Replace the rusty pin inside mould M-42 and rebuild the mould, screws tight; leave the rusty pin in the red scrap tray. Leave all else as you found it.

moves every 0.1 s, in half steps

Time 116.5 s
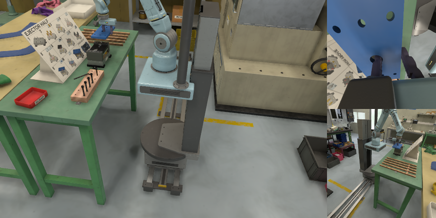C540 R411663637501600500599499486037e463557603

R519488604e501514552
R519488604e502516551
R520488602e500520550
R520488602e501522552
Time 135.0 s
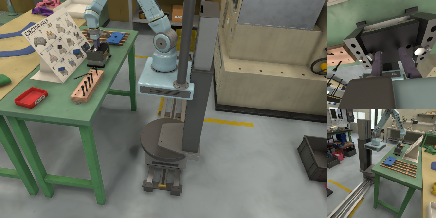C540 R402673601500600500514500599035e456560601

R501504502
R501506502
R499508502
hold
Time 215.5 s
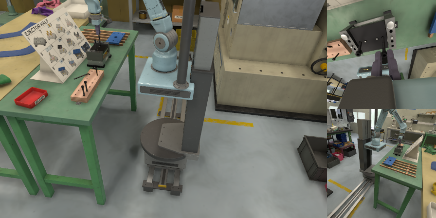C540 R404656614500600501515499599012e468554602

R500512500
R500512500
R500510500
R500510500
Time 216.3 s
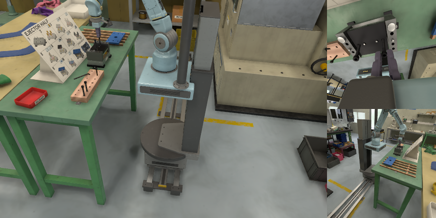C540 R404660614500600501515499599012e466556603

R499500496506500500500
R498502491513500498500
R499502489516500496500
R500502492515500498500
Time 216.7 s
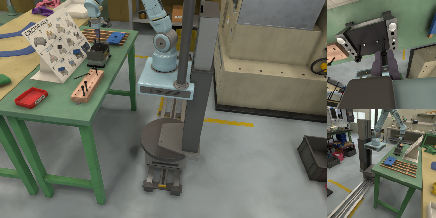C540 R404660613502600509514491599012e464555599

hold
R499500498
hold
hold
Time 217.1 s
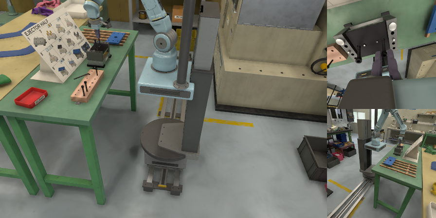C540 R404660612502599512514487598012e464555598

R501500498500500500510
R501500496500500500508
hold
hold
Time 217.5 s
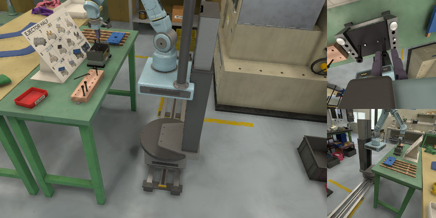C540 R404660612502599512514487598020e464555597

R498500499
hold
hold
hold
R501498498
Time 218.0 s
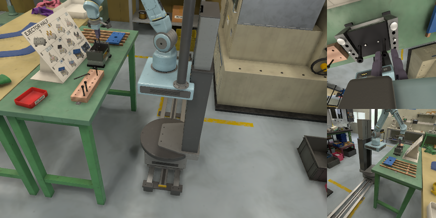C540 R404660612502599512514487598020e464555597

R499494496
R500484494
R498474491
R497474480496500501500
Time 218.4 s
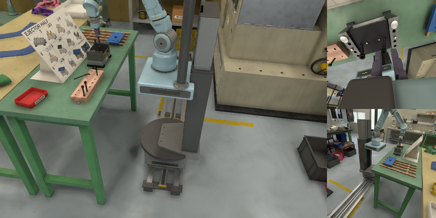C540 R404657610502599512514487598020e466554596

R497484468492500500540
R495492461489500501540
R494496457489498503540
R494498458489500503540
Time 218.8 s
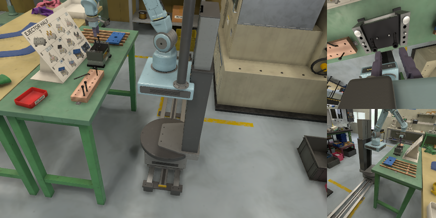C540 R403654602501600505514495599043e467553595

R494498463489500501529
R496498478
hold
R501500498498500499500
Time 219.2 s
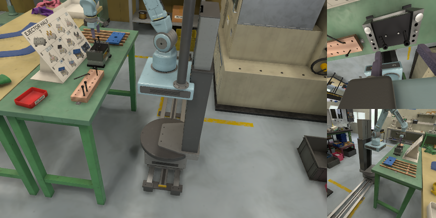C540 R402654597500600501514499599072e467553595

hold
hold
hold
R498510499
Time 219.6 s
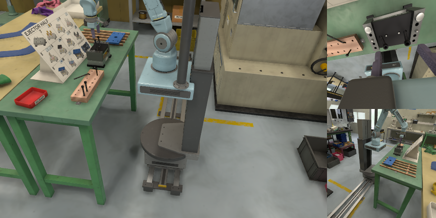C540 R402654597500600500514500599072e467553595

R498522499
R498528499
R500528500
R502524501
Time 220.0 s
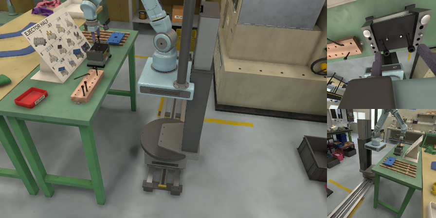C540 R402660597500600500514500599072e464555596

R499518502
R499508504
R501502504499500502494
R501500504
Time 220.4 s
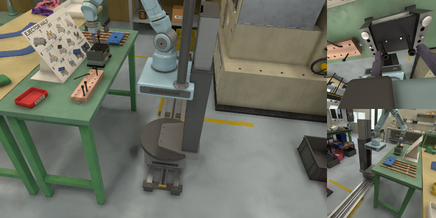C540 R402662598500600500514500599068e463556597

R501500502
hold
R502500501500500500493
R499500502
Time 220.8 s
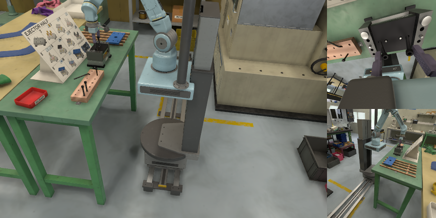C540 R402662598500600500514500599060e463556597

hold
R500500500
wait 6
R499498502
R501494502
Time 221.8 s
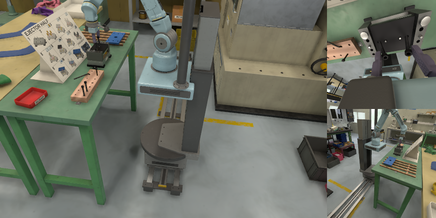C540 R402662598500600500514500599060e463556597

R501492502
R500492500
hold
hold
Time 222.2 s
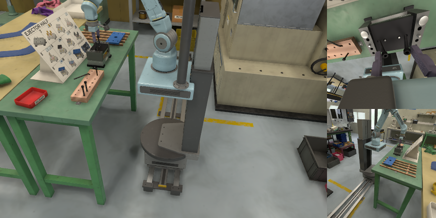C540 R402660598500600500514500599059e464555597

hold
R500504500
R500508500
R500510500
R500508500501500498495
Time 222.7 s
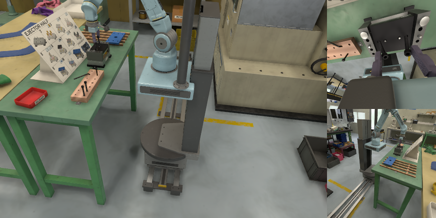C540 R402661598500600500514500599059e463556597

R499506502
hold
R499504502
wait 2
R499504502499500502507
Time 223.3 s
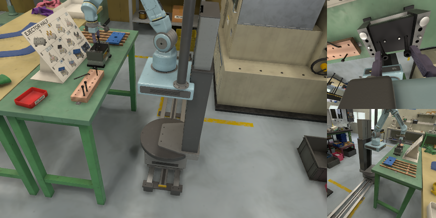C540 R402662599500600500514500599057e463556597

hold
hold
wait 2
R501506502500500500490
hold
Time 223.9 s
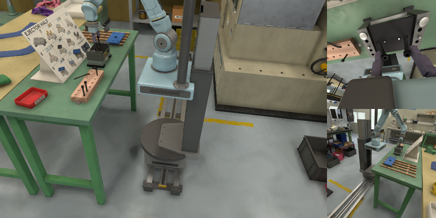C540 R402662599500600500514500599056e463556597

hold
R501506502
R501506502498500499505
hold
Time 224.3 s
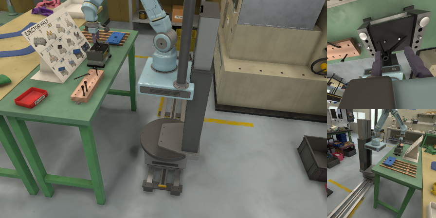C540 R402662599500600500514500599049e463556597

hold
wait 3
R500502500
R499500498
R499500496
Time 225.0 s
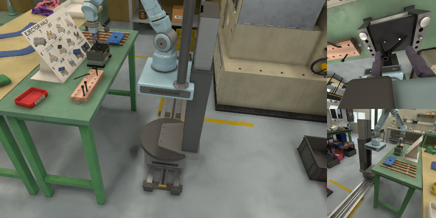C540 R402662599500600500514500599050e463556597

R499500496
R499500496
R500498494
R500496494
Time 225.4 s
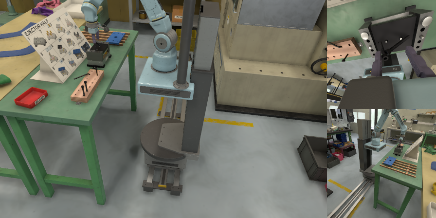C540 R402662598500600500514500599050e463556597

R499492496
R498484499
R500474500
R502470501
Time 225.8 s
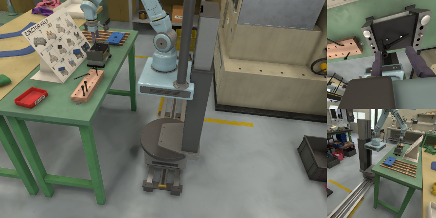C540 R402659597500600500514500599050e465555596

R500474500
R500484500
hold
hold
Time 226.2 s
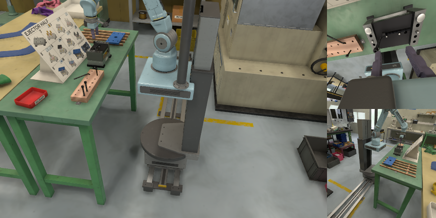C540 R402655597500600500514500599050e467553595

hold
hold
R500498500500500500469
R499498498502500499500
R498500487511500499500
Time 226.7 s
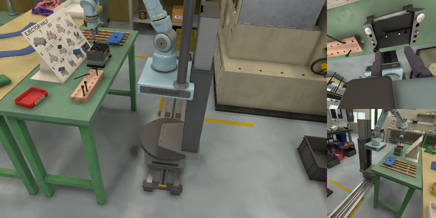C540 R402655597500600500514500599042e467553595

R499504477518502501500
R498504470523502501500
R500504473521500500500
R499502483513500500500
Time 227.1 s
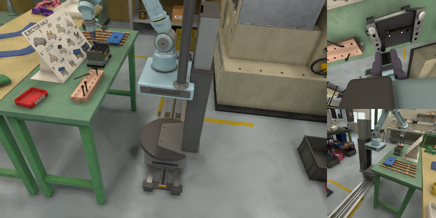C540 R401655591500599515514485598019e465553588

hold
R500500500
hold
hold
hold
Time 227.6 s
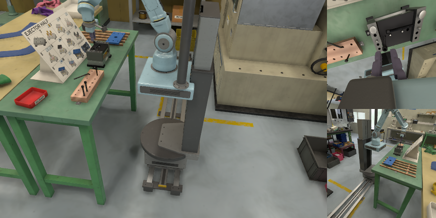C540 R401655590500599517515483597019e465553587

R499508502
R499516502
R499518502
R499516502
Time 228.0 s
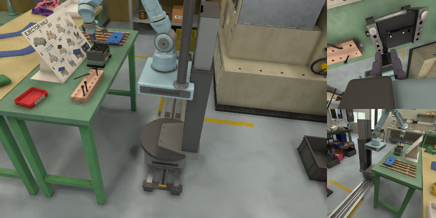C540 R401658591500599517515483597019e463554587

R501514504
R501510504
R501504504
R501502504
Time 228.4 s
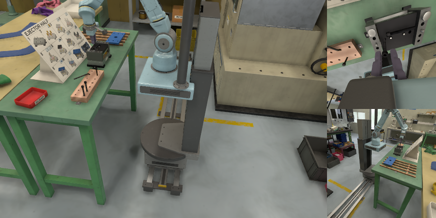C540 R401660592500599517515483597019e462555588

hold
hold
R500500500500500500488
hold
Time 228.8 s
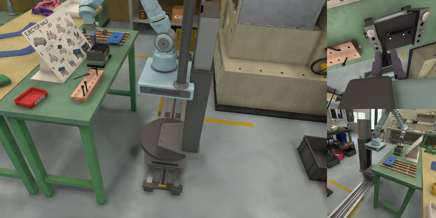C540 R401660592500599517515483597018e462555588

R499500502
hold
hold
hold
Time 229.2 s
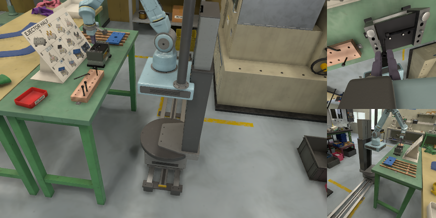C540 R401660592500599517515483598011e462555588

R500500500
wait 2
R501498504492498500500
R501496511481498501500
R500492515477500501500
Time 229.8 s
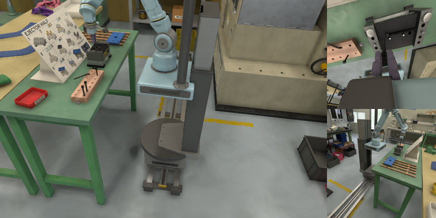C540 R402660594500600508514492599011e463555591

R498488512479502500500
R500476506487500500500
R500460500
R502440492500500500500
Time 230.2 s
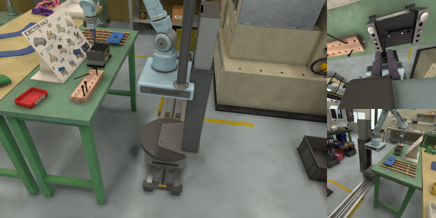C540 R402653595500600500514500599011e467553594

R502432480
R504452445
R507484412
R508500396
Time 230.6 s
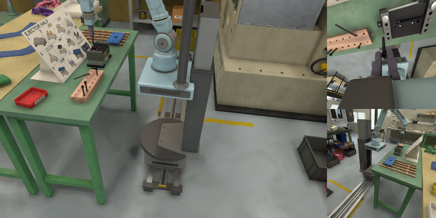C540 R403645581500600500514500599011e472551589

R511502395
R511502395
R509502394e487504475
R508502398
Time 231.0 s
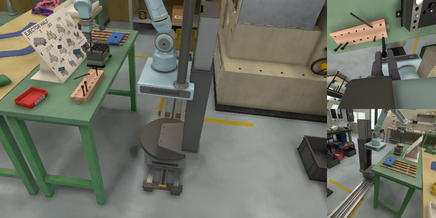C540 R405645557500600501514499599011e471551582

R508504396
R509504394
R510504397
R509512398
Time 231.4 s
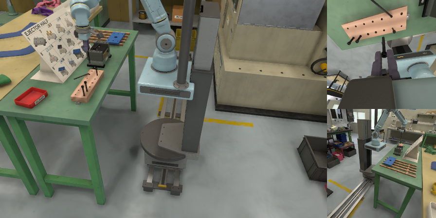C540 R407646535500600501514499599011e466553574

R507526406
R505556428
R504580459
R501580482
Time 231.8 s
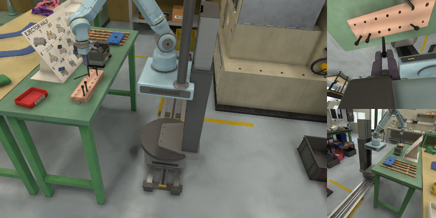C540 R408660521500600501514499599011e457558566

R501560496
R499532502
hold
hold
hold
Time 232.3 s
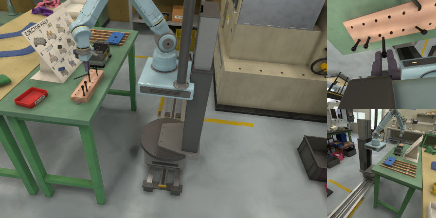C540 R408666521500600500514500599011e453561564

R501502498
R499506496
R500508494
R500508494
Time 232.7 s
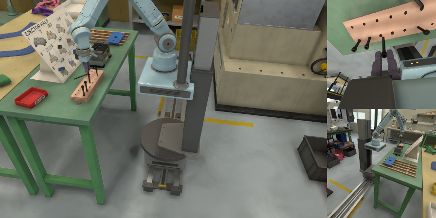C540 R408667520500600500514500599011e452562563

R498508493
R498508493
R498508493
R500510494498500499500
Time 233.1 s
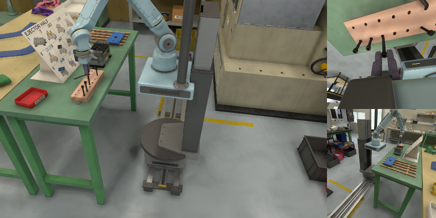C540 R407669518500600500514500599011e451563562

R499512496
R500512500
R502510501
R500510500
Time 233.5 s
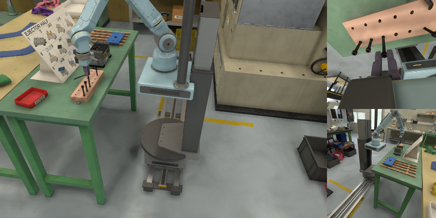C540 R408671518500600500514500599011e450564561

R500510500
R500510500
R500512500
R500512500
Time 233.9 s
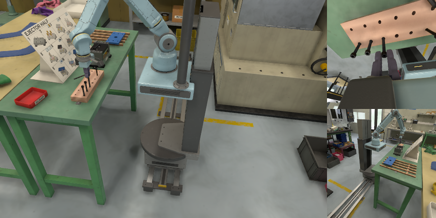C540 R407674518500600500514500599011e448565561

R500512500
R500510500
R500510500
R500510500
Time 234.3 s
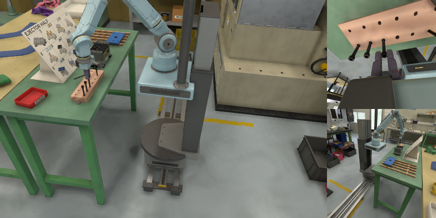C540 R408676518500600500514500599011e447566560

R500512500
R500510500
hold
R500500500
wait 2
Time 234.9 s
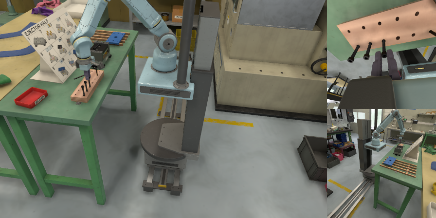C540 R408677518500600500514500599011e447567559

hold
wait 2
R501500498500500500510
R499500498500500500504
hold
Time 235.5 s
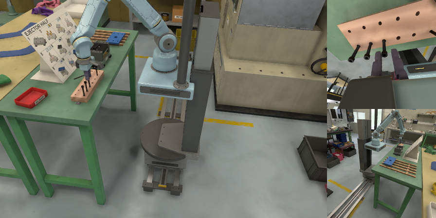C540 R407677518500600500514500599017e446567559

hold
hold
hold
hold
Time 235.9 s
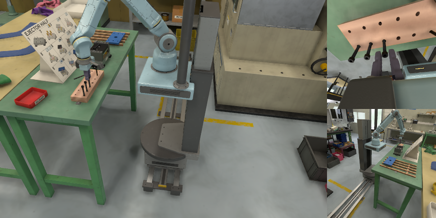C540 R407677518500600500514500599016e446567559

hold
R500466500
R501432502500498500500
R502424521503490497500
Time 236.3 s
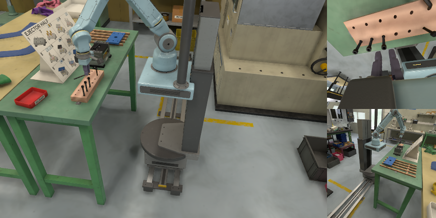C540 R408668518500600500513500599016e450564561

R498438543507480490504
R493458571514464481500
R495474593518450476500
R496482605519444472500
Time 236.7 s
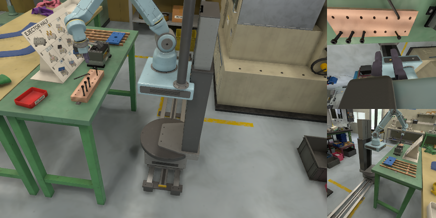C540 R407659535513598512482490598020e452561569

R494482611521442471500
R493484615523442471500
R491484614521442471500
R491482614521442471500
